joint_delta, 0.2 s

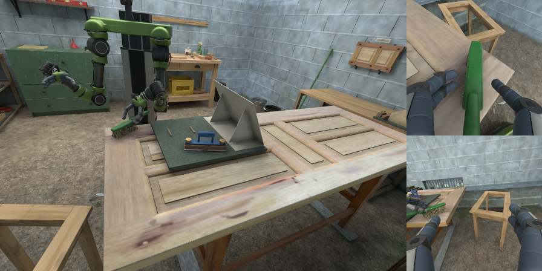R joints 45 5 135 103 -110 57, 473 -284 997, 88 45 -17, 46 -89 0, 124, tips 0 -71 146, 12 70 147, -12 70 146. L joints 8 13 122 63 -108 72, 583 138 871, 65 -34 -68, -46 -89 0, 62, tips 0 40 145, 12 -38 146, -12 -39 147. Torso joints 426. Base. Camera 1548 512 1373, -86 5 -51, 0 100 10

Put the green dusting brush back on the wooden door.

R500500500500500500501t500500500i500501500m500500500 L496491489488511488501t500500500i500500500 B500500500
